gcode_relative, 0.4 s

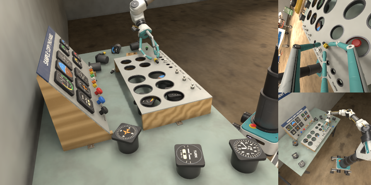R 517 -498 917, 28 74 -60, -21 -57 -80, 33, tips 0 -23 200, 20 12 200, -20 11 200. Base. Camera 1305 326 1392, -53 -66 -53, -75 66 -8

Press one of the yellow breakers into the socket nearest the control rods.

G91 G1 X1.6 Y4.3 Z-13.2 A0.1 B0.0 C0.1 S33.3
